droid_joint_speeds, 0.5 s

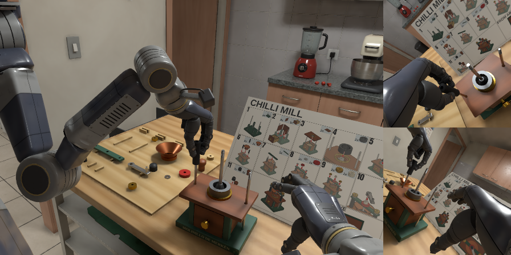R joints 37 51 -50 46 115 -81 -85, 580 -141 1034, 5 66 -75, 26 72 64, 96, tips 15 -12 123, 21 106 124, 4 106 125, -13 107 122, -28 104 102. L joints -55 37 31 102 -50 -101 31, 484 72 1078, 1 1 -100, -87 -50 -1, 8, tips 14 -34 124, 24 -55 125, 6 -59 125, -10 -43 56, -22 -41 51. Torso joints 703. Base. Camera 269 -473 1392, 31 86 -40, 94 -33 3

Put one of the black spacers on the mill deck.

[0.00, 0.00, 0.00, 0.00, 0.00, 0.00, 0.00, 0.00, 0.000, 0.000, 0.000, 0.000, 0.000, 0.000, 0.000, 0.000, 0.000, 0.000, 0.000, 0.000, 0.000, 0.000, 0.000, -0.07, -0.28, 0.05, -0.09, 0.13, 0.22, 0.27, 1.00, 0.002, 0.000, 0.000, 0.000, 0.000, 0.000, 0.000, 0.000, 0.000, 0.000, 0.000, 0.000, 0.000, 0.000, 0.000, 0.000, 0.000, 0.000, 0.000]
